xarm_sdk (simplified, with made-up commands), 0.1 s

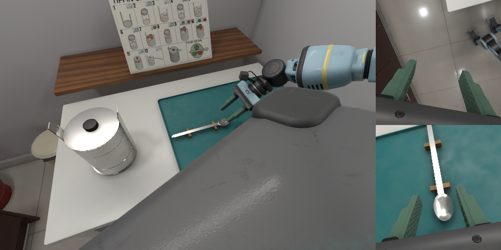R 384 -420 79, 25 67 -70, 94 -34 0, 50. L 368 339 318, -1 0 -100, -74 -67 0, 62. Base. Head -39 54. Camera 159 -46 568, 46 -37 -81, -63 -78 0
right.set_servo_cartesian([384.2, -420.5, 79.0, -180.0, -45.7, 69.9])
right.set_gripper_position(388)
left.set_servo_cartesian([367.9, 338.9, 317.8, 179.8, 0.2, -47.6])
left.set_gripper_position(483)
base.move(0.0, 0.0, 0.0)
head.move(-39.0, 54.1)

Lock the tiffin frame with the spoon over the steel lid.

right.set_servo_cartesian([384.2, -420.3, 74.7, -180.0, -45.7, 70.0])
left.set_servo_cartesian([367.9, 338.8, 317.8, 179.8, 0.2, -47.7])
base.move(0.1, 0.0, 0.0)
